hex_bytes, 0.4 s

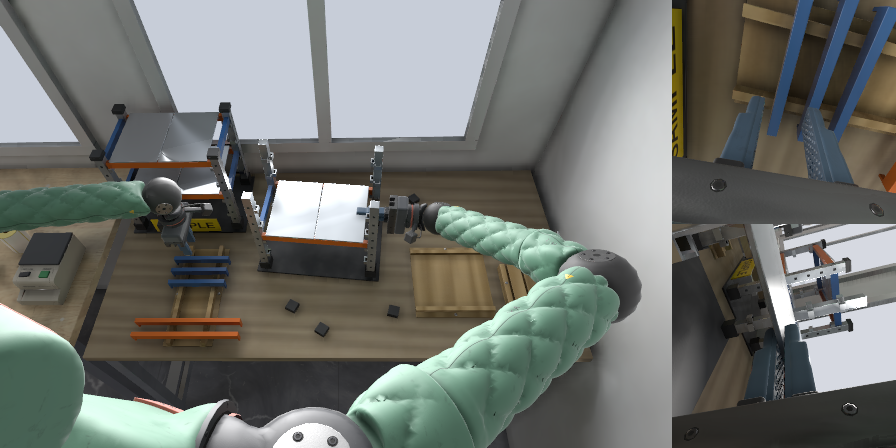R 38 942 725, -99 0 12, 0 -100 0, 4. L -433 998 668, 1 100 0, 0 0 -100, 32. Base. Camera 1107, -2 81 59, 100 3 0

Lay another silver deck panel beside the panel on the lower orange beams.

800800800800800800FFF94B7FF9AE7FFAAC81FB48800800800
